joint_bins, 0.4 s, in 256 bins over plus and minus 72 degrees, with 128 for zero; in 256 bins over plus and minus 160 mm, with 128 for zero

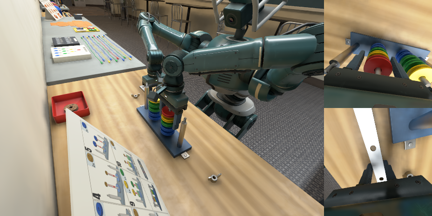R joints 116 40 -118 121 -76 71 -16, 368 -143 13, -2 0 -100, 100 0 -2, 32. L joints 128 24 -124 98 -57 71 58, 452 105 84, 0 0 -100, 0 -100 0, 74. Torso joints 254. Base. Camera 717 428 445, -46 -65 -60, -84 54 7

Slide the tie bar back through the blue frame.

128 128 128 128 128 128 128 0 129 128 129 127 129 130 126 171 128 128 128 128
